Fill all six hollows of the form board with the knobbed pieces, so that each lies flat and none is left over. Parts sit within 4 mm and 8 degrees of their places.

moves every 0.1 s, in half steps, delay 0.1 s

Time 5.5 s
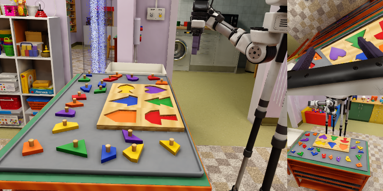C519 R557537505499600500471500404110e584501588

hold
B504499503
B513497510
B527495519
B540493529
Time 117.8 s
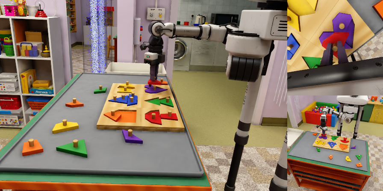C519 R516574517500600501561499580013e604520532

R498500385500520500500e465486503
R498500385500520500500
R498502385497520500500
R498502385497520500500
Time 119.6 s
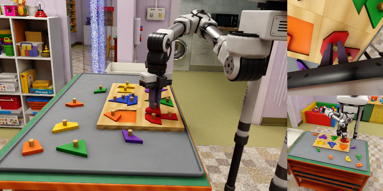C519 R513581454499600501584500553013e563508527

R499504499
R499506499
R500510500
R501512499
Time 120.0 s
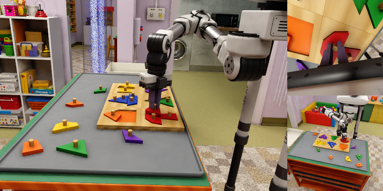C519 R513582453499600501585500553013e562508527

R500512500
R500510500
R500508500
R500508500
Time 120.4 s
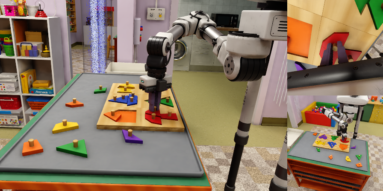C519 R513584453499600501585500553013e562509528

R500506500
hold
hold
R500502500500498500515
hold
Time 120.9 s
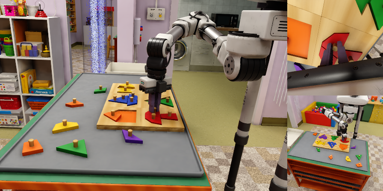C519 R513585453499600501584500554013e561509528

hold
hold
hold
hold
R500484497500498500500
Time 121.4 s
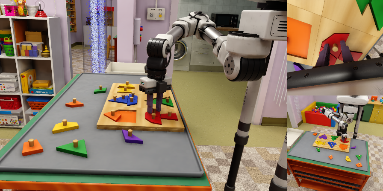C519 R513585453499600501584500554028e561509528

R497460494500494500500
R490448477500486500500
R480454445500474500500e434504476
R469470420501466499500e395526469
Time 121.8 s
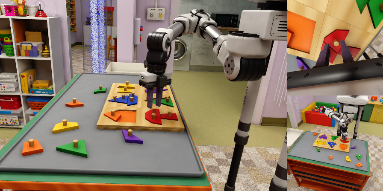C519 R511577450499600501580500560028e556507525

R464486408500464500500e383522450
R464498405500462500500e391508438
R464504405500460500500e400502429
R466508407500462500500e407506425
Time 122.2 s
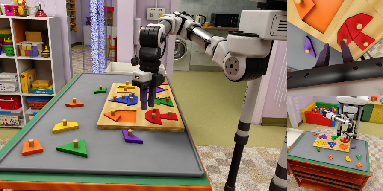C519 R504575431499600501561500579028e533510513

R465514409500466500500
R471518424499472501500
R479518448499482501500
R490514471499492501500
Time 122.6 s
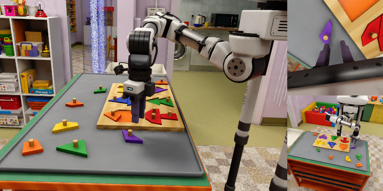C519 R497577413499600501541499591028e518512500

hold
hold
R500500500500500500500
R500500500
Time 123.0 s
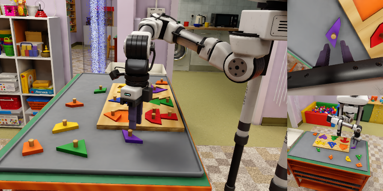C519 R496579411499600501539500592028e517513498

R493510504
R478526509
R474538510
R484540506
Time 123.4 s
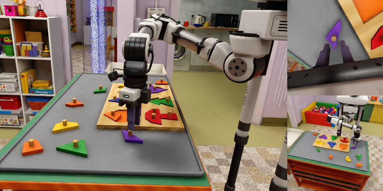C519 R494581412499600501539500592028e517514499

R496530501
R500516500
hold
hold
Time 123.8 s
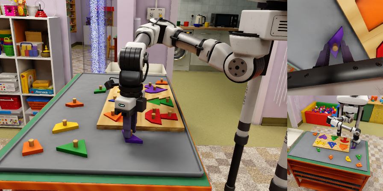C519 R492588412499600501539500592028e516517499

R500498500500500500472
hold
hold
hold
hold
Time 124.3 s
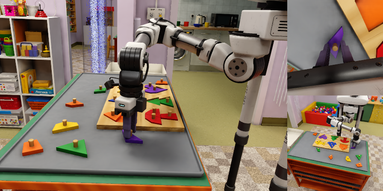C519 R492587412499600501539500592024e516517499

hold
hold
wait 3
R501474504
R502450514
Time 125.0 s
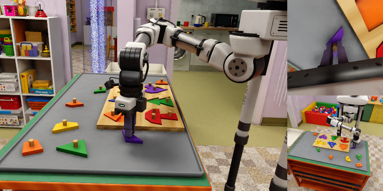C519 R492587413499600501539500592013e517516499

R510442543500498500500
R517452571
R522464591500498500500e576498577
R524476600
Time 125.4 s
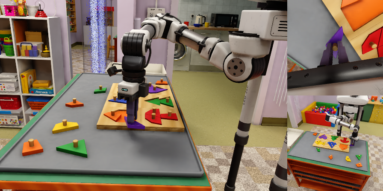C519 R495576423499600501538500592014e528512510

R526488604501498499500
R527492606501496499500
R527494606
R524494606500498500500
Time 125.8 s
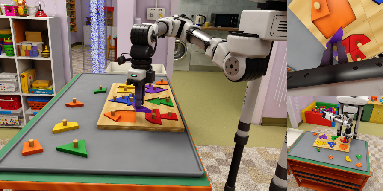C519 R501573445499600501536500593013e549514525

R524496606
R524496606500498500500e606530538
R526498604
R527500606501498499500
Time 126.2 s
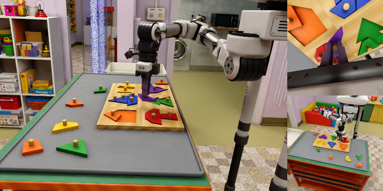C519 R506572468499600500535500594013e572520533

R525500607501496499500
R524500606
R524500606
R526502604501498499500
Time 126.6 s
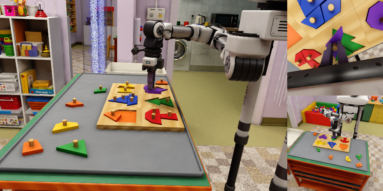C519 R512572490500600501533500594013e592525535

R526504604
R524504606501498501500
R524506606501498501500
R526510604
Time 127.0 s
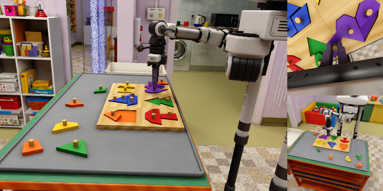C519 R517573509500600501532499595013e603527534

R523518596501498499500e537522493
R519526583e526526495
R512530551500498500500
R505528523
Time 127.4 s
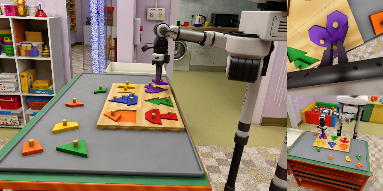C519 R523577531500600501531499595013e612533532

R500518506
R500508500
hold
hold
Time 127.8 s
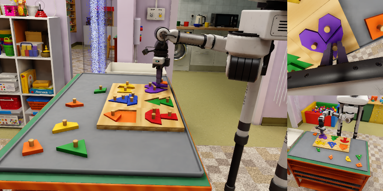C519 R523581532500600501530499595013e613534532

hold
R500502500
R500506500
R500508500
R499510499
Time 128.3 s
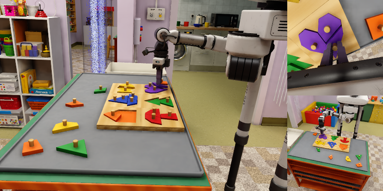C519 R523581532500600501530499595013e613535532

R499510499
R499510499
R500510500
R500510500
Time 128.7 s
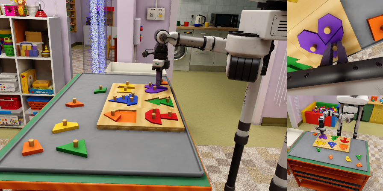C519 R523584532500600501530499595013e613536532

R500510500
hold
hold
R500504500500500500515
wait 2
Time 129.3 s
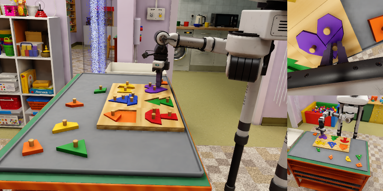C519 R523585532500600501530499595013e613536532

hold
hold
hold
R500494500
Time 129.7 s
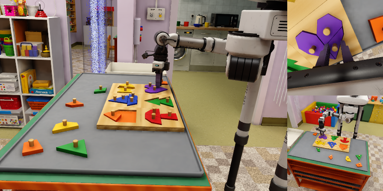C519 R523585532500600501530499595028e613536532

R501476501500502500500
R502458509500504500500
R510456532500508500500
R519466556500514500500
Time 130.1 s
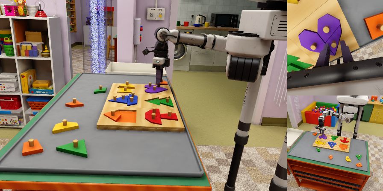C519 R524579533500600501532499595028e613534532

R527482576500516500500
R529494588500518500500
R530504586500516500500
R527510576501514499500
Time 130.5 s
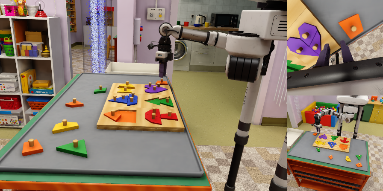C519 R530576551500600500544500590028e617532530

R519512556501510499500
R511512536
R506508519
hold
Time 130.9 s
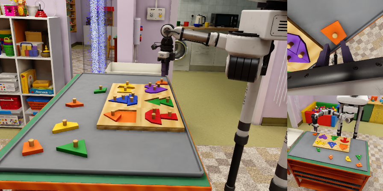C519 R533578560501600500548499588028e617533530

hold
hold
R486516505
R474534513
R477544510
